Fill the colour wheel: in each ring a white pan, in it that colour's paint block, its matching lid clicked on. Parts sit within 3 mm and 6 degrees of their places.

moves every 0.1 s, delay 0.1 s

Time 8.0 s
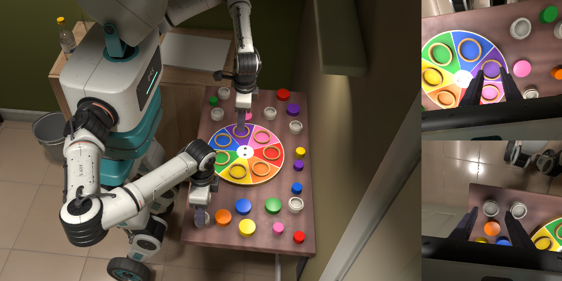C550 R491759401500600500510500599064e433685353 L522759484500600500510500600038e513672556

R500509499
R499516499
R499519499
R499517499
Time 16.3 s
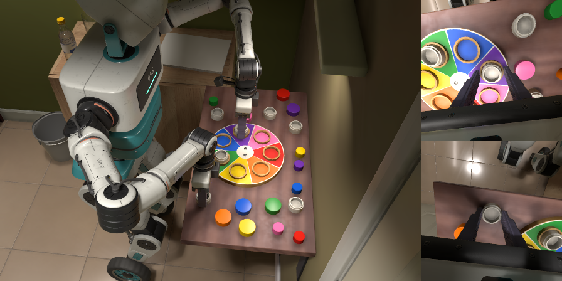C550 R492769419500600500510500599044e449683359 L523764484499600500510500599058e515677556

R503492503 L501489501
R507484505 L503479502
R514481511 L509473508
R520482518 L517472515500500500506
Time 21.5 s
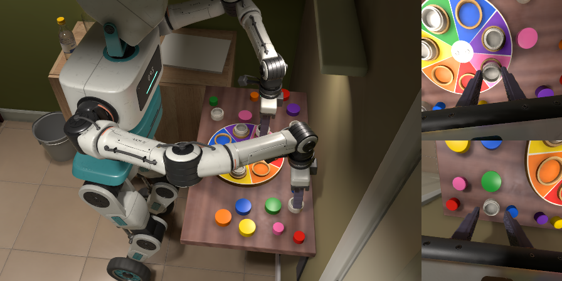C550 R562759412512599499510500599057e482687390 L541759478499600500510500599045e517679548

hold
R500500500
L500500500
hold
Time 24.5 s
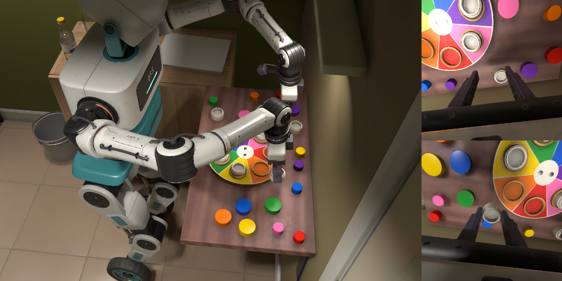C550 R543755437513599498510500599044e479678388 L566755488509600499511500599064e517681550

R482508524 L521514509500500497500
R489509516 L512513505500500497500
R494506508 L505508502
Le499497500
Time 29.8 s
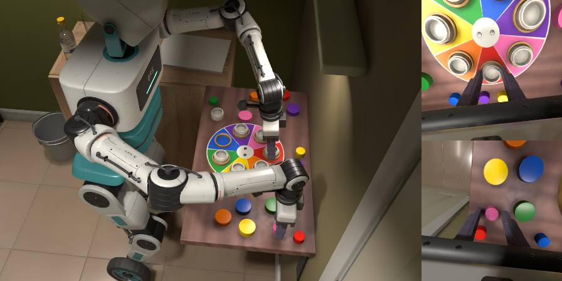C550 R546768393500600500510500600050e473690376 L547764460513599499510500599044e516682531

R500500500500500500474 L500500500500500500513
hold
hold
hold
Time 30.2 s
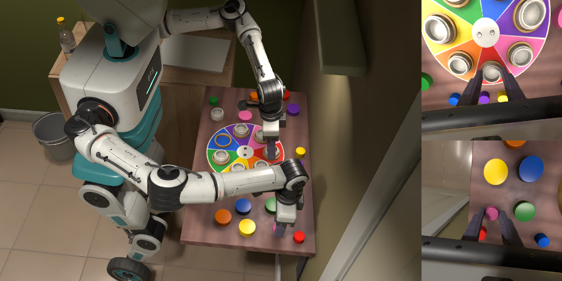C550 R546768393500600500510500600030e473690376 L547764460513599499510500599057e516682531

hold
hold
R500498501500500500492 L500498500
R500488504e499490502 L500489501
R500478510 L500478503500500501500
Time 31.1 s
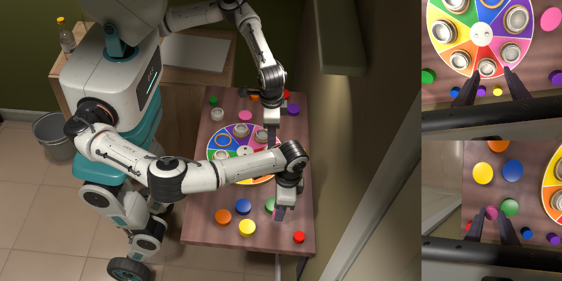C550 R545756408500600500510500600030e475683381 L546751469510600499510500599057e515675541

R497492553 L494495546500500502500e496493544
R497493554 L494500548500500503500e495498544
R498495554 L494503548501500503500e493501542
R498496554 L494505547501500503500e491503541
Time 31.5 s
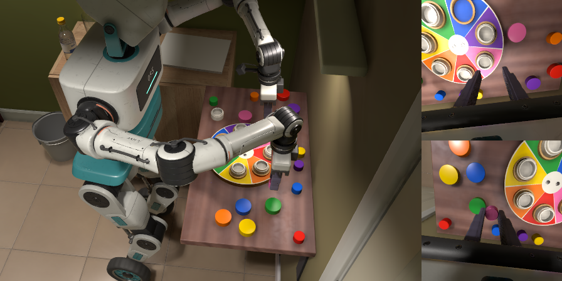C550 R544754429500600500510500600030e481680391 L544750487507600499510501599050e513674561

R497497554 L494507547501500503500
R497497554 L493508547
R497498554e511496535 L493509546501500502500
R498499553 L494510546501500503500
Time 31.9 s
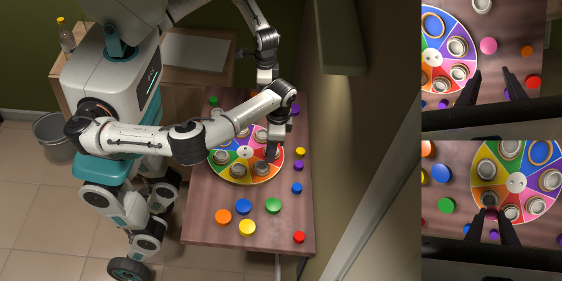C550 R542752455499600500510500600030e487679406 L540753510504600499511500599050e507677579

R498500550500500499500 L495511543501500503500
R498502546 L495512538
R498503536 L496511529501500502500e487506520
R499504525 L497510520
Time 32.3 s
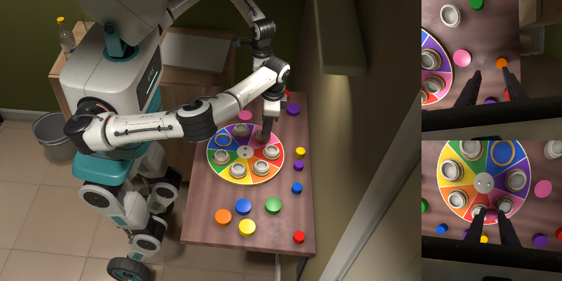C550 R541753474500600499510501600030e490680421 L538758526501600500511500599050e500682592

R500503512 L499505509
hold
hold
L500500500
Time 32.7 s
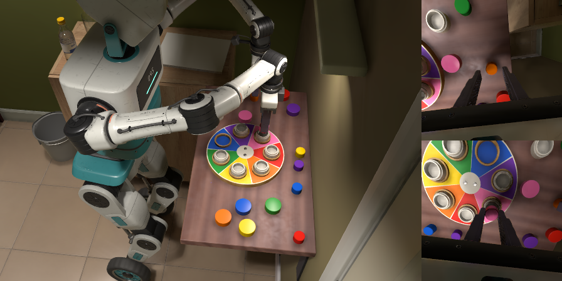C550 R541754478500600500510500600030e490681423 L538760529500600500511500599050e499682593

R500501500 L500501500
R499506500 L500507500
R499512500 L500514500
R500514500 L500516500
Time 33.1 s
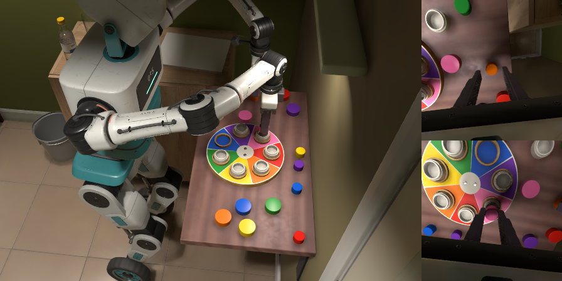C550 R541755478500600500510500600030e490682423 L538762529500600500511500599050e500683593

R500512500 L500514500
R499509500 L500510500
R500506500 L500507500
R500503500
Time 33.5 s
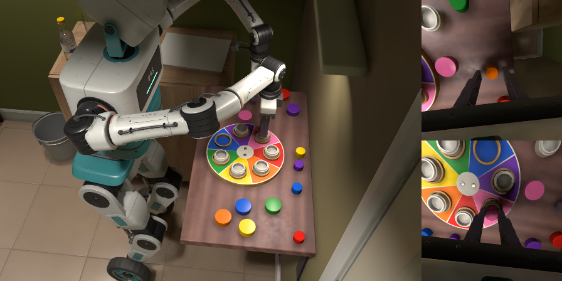C550 R541760478500600500510500600030e491684423 L538767529500600500511500599050e501685593

R500501500
R500501500500500500512 L500500500500499500474
hold
hold
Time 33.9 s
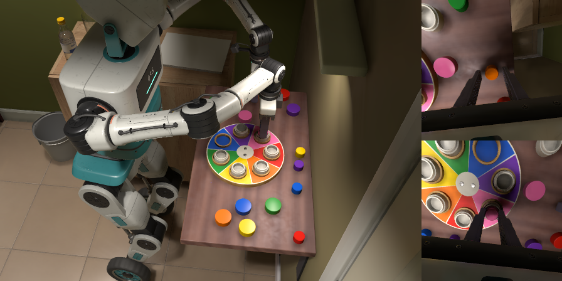C550 R541761478500600500510500600030e491684423 L538768529500600500510500600050e501685593

hold
hold
hold
R500497500 L500499499
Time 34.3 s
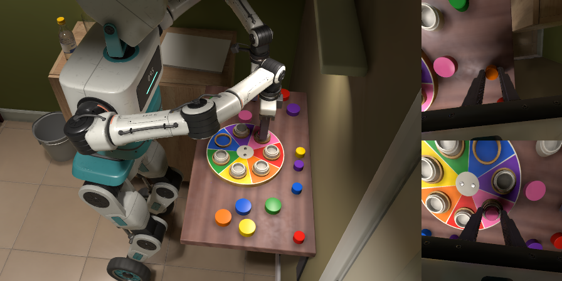C550 R541761478500600500510500600042e491684423 L538768529500600500510500600031e501685593

R500487499500501500500 L500491493500501500492
R501476495500501499500 L500483485
R503470482500502499500 L500480474500500500500
R506472468500502499507 L500480464e514485473
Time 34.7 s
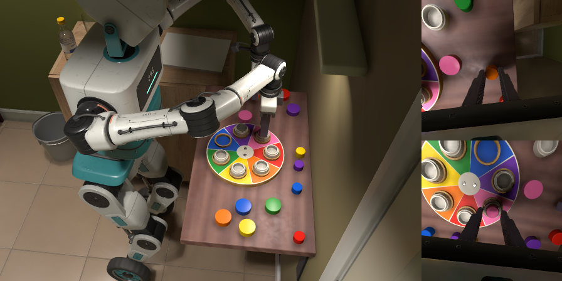C550 R541752475501600500512500599042e490680420 L538762523500600500510500599031e503683588

R509481455500503498500e491486470 L500482458e517484467
R510491449500503498500 L500484455e516487464
R511498447499502498500 L500486454e515490462
R511502447499502498500 L500487454e512490461
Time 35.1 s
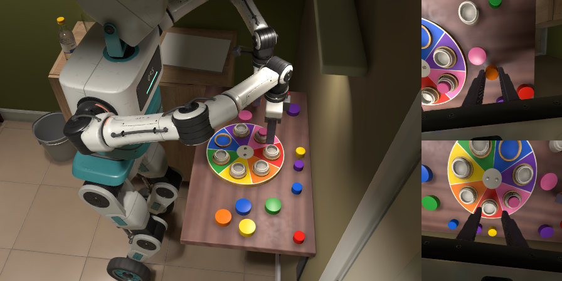C550 R545747457504600500515500599049e486676406 L538756506500600501510499599031e510677572

R511504446499503499500 L500489454
R511505446500503499500 L500490453
R511507447499503498500 L500491452
R510508447499503498500 L500492452
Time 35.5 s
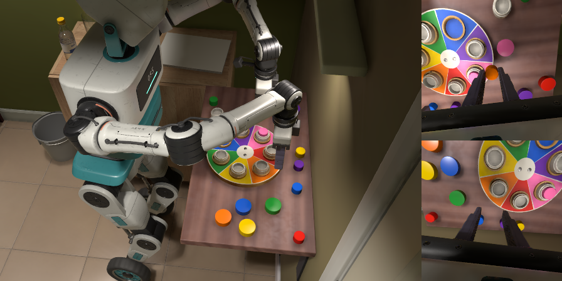C550 R551749430506600499520500598049e482678393 L538750483500600501510499599031e514674554

R510509448499502498500 L499494453e502498455
R511510448499502498500 L499495453e499499454
R511510448499503498500 L500497453e497503454
R511511448500503498500 L500500453e495507453
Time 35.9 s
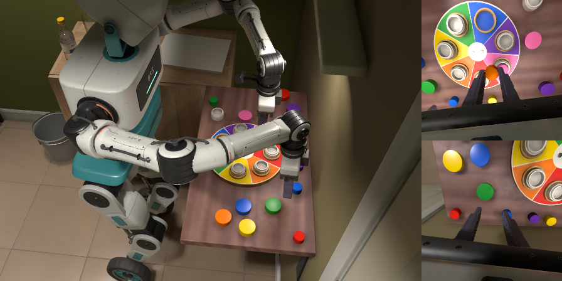C550 R555753410509600498523500597049e478683385 L538748465500600501510499599031e514675533

R510511451500502498500 L500504455e493509455
R509512456499502498500 L500508460e492511460
R507510467499502498500 L501512473
R505509477499502498500 L501514486
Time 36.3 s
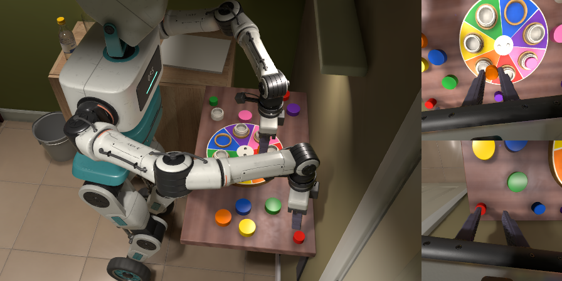C550 R559758389511599497526500596049e477687381 L538751446500600501510499599031e511680516

R503505488 L501509495
hold
L500500500
hold
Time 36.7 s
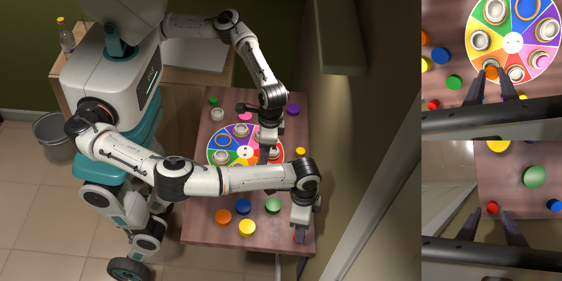C550 R560760386512599497527500596049e477688381 L538754444500600500510500599031e511681514

hold
hold
R500507501 L499506500
R501514501 L499511499
R501517500 L500513499
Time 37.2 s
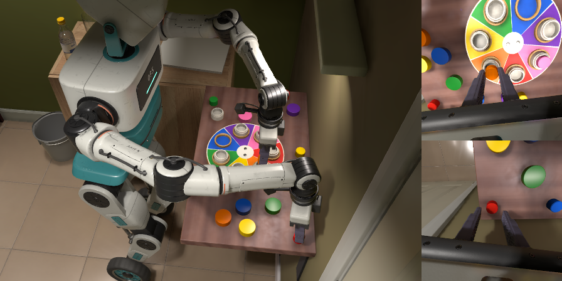C550 R560762386512599496527500596049e477690381 L537755444500600500510500599031e512682514

R500514500 L500512500
R500510500 L500509500
R500506500 L500506500
L500503500
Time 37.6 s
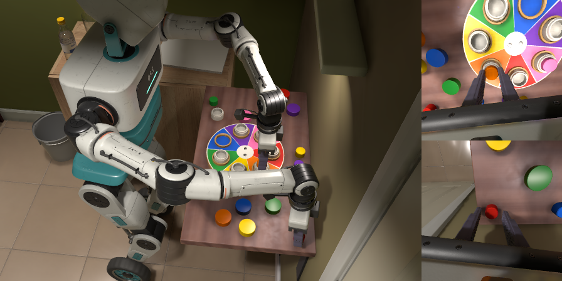C550 R560767386513599497527500596049e477692381 L538760444500600500510500599031e512685514

hold
hold
R500500500500500500475 L500500500500500500512
hold
hold
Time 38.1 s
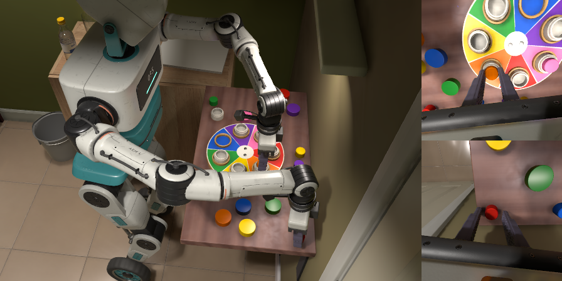C550 R560768386513599497527500596048e477692381 L538761444500600500510500599031e512685514

hold
hold
hold
R499495504500500500492 L499493501
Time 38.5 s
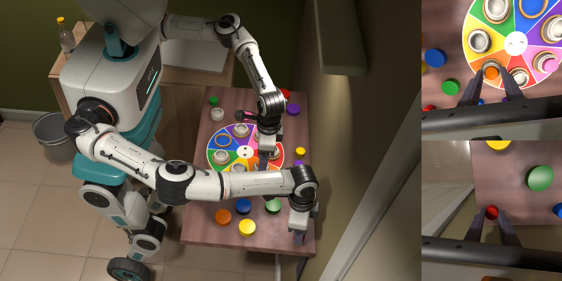C550 R560768386513599497527500596030e477692381 L538761444500600500510500599043e512685514

R498487512500499500500 L498482502
R496481524500498500500 L494475512e500481514
R494481537500497500500 L486476526
R492484546500497501500e502483509 L480483538500500500521
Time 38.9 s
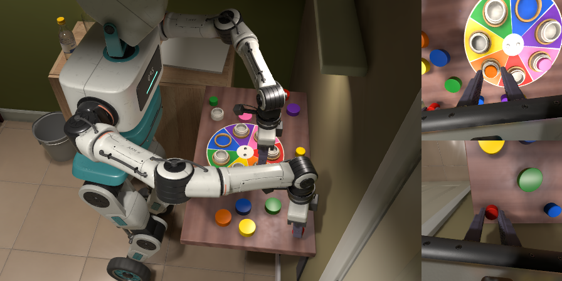C550 R558761396513599497525500597030e477687381 L534752450500600500510500599043e513677521

R492486550500497501500 L476492545
R491488551500497500500 L474499547
R491490552501497500500 L474503547e500490548
R491492552501496500500 L474506547e497492547
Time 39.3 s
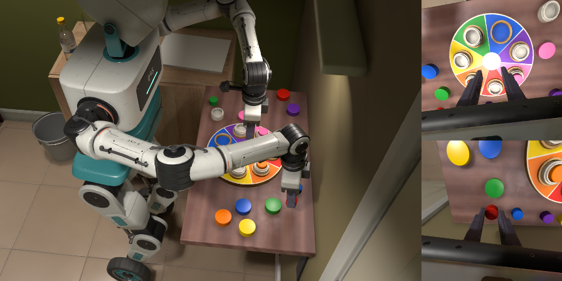C550 R555756418513599497520500598030e479681387 L524750469501600500510500599064e514671543

R491493553500496500500 L474508548e495496546
R491494553500497500500 L474510548e494501545
R492495553501497501500 L474510547e491501544
R492496551501497500500 L476511545
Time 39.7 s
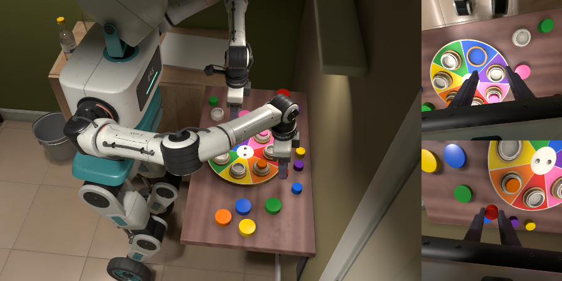C550 R551753441512599498515500599030e483678396 L512754490501600499510500599064e511670564

R492498548500497500500 L477512542
R493500540500497500500 L481512535
R495502529501497500500 L486511526
R497503517 L492508515501500501500
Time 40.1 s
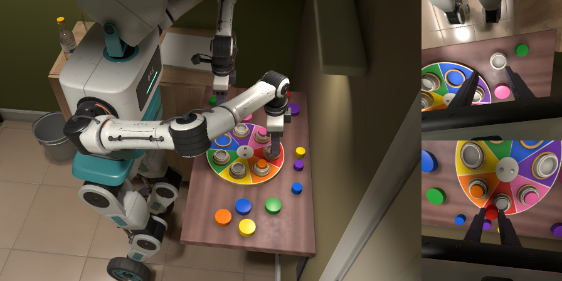C550 R548753459513599498511500599030e486678406 L504759505501600499510501599064e506673578

R499502507
hold
L500500500
R500500500
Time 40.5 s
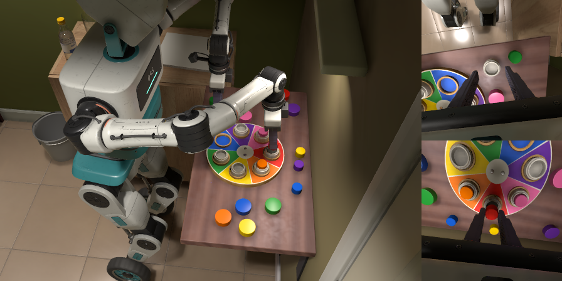C550 R547753460513599499510500599030e487678407 L503760507500600500510500599064e506674579

R500503500 L500505500
R500509501 L499513500
R500513501 L499517500
R500513500 L500516500
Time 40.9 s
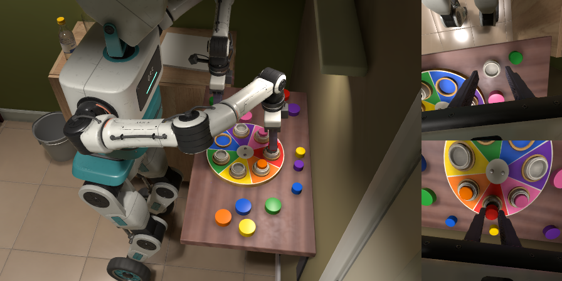C550 R547757461513599499510500599030e487680407 L503764507500600500510500599064e507676579

R500510500 L500513500e503503497
R500508500 L499509500e502502498
R500505500 L500506500e501501499
hold
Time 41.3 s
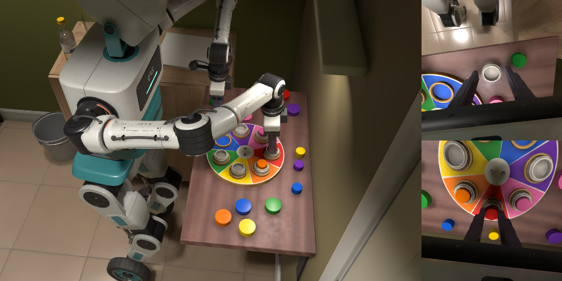C550 R547760461513599499510500599030e488681407 L503769507500600500510500599064e508677578

hold
hold
R500501500499500500512 L500500500500500500475
hold
hold
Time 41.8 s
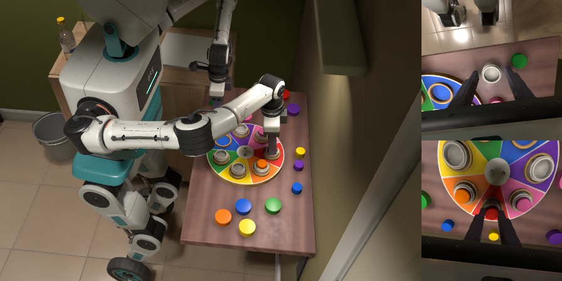C550 R547760461513599498510500599030e488681407 L503769507500600500510500599064e508677578

hold
hold
hold
R500493499 L500494498
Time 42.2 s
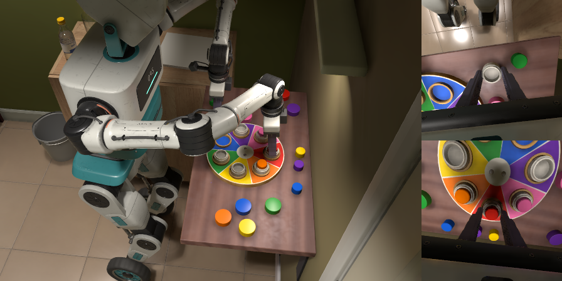C550 R547760461513599498510500599042e488681408 L503769507500600500510500599045e508677578

R501481497 L501485493500500500492
R507476486 L502480484
R515481471 L504480472
R521492459501500500507 L505483462
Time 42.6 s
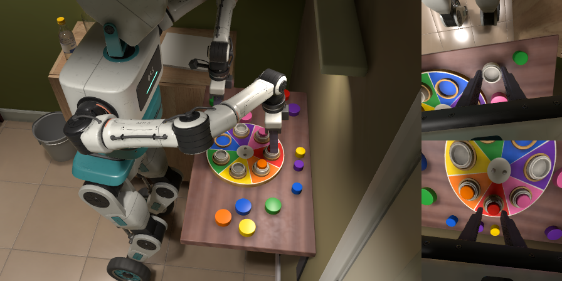C550 R551752454513599498510500599042e486679405 L504761500500600500510500599045e509674572

R523503453 L506487456e509489458
R523510453 L506492456
R522513457 L506495458
R518515465 L504500465
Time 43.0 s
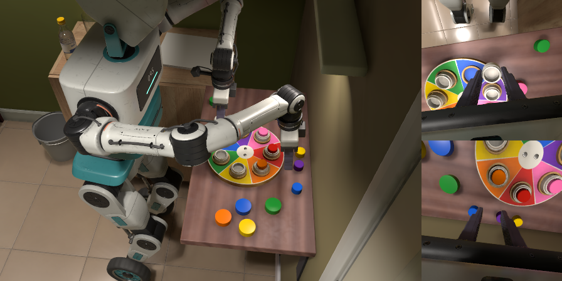C550 R560755435512599499510499599049e486684399 L507757481500600501510499599045e513671553

R513514475 L503504475
R507510486 L502505486
R503504495 L501502495
R501500499
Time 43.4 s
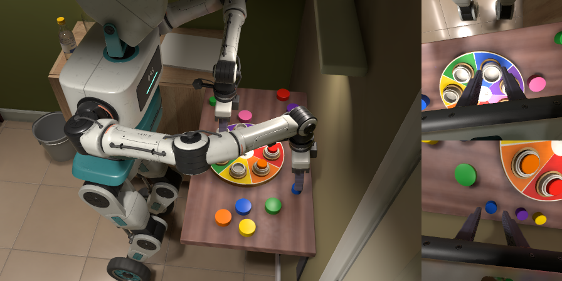C550 R564760427513599499510500599049e486688398 L507759474500600500510500599045e514672546

L500500500
hold
hold
R500507501 L500505500
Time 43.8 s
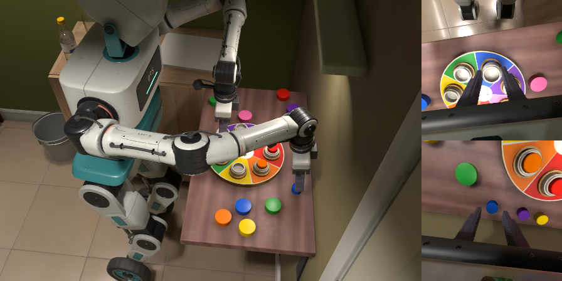C550 R564760427513599499510500599049e486687398 L507759474500600500510500599045e514672546

R500514501e501503501 L500510499
R500517500 L500512499
R500514500 L500510500
R499510500 L500508501
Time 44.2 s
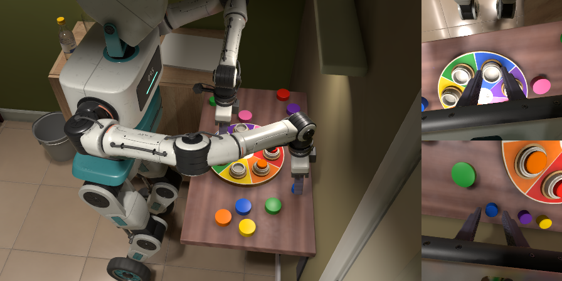C550 R564766428513599499510500599049e487689399 L507764474500600500510500599045e515674545

R499506500 L500506500
R500503499
hold
hold
